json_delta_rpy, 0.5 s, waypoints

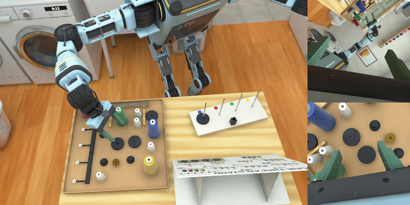R 448 -562 125, 38 32 -87, 64 -77 0, 70. L 616 184 317, -27 -89 -38, 50 -46 73, 110. Base. Camera 954 -587 1008, -52 20 -83, 44 89 -6

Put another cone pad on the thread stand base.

{"right": {"position": {"x": -3.0, "y": -15.1, "z": -70.2}, "rotation": {"roll": -0.6, "pitch": -0.1, "yaw": 8.1}}, "left": {"position": {"x": 0.1, "y": 0.1, "z": -0.5}}, "base": {"forward": -0.1, "left": 0.2, "turn_left": 0.0}}
